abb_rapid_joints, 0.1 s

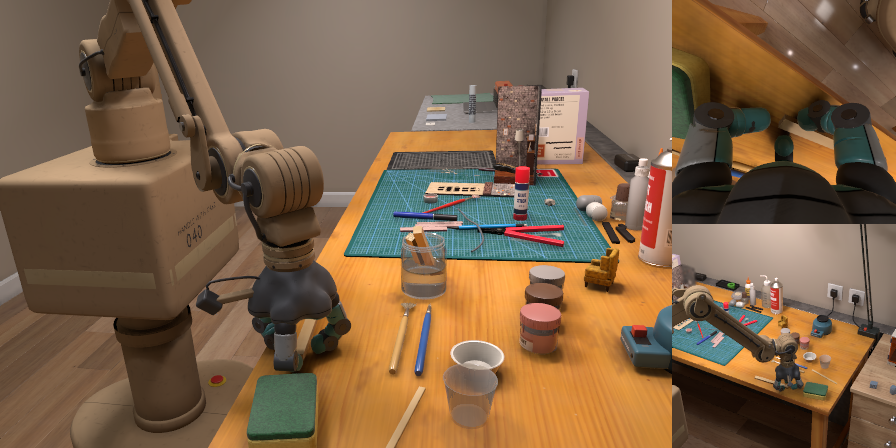R joints 44 66 138 0 90 -138, 500 -458 12, 0 0 -100, -6 100 0, 33, tips 0 -27 110, 23 13 110, -24 14 109. Torso joints 87. Camera 688 -1022 388, -21 92 -34, 98 20 -6
MoveAbsJ [44.2,66.1,138.4,-0.1,89.8,-137.6], vmax, fine, tool0;
g_MoveTo 33.0;
Set_thumb [0.0,-26.5,109.8];
Set_index [23.3,13.4,109.5];
Set_middle [-23.6,13.6,109.2];
Set_torso [86.7];

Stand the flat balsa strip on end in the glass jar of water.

MoveAbsJ [44.2,66.1,138.6,-0.2,89.8,-137.6], vmax, fine, tool0;
g_MoveTo 32.8;
Set_thumb [0.0,-25.5,109.8];
Set_index [23.3,13.7,109.5];
Set_middle [-23.6,13.9,109.2];
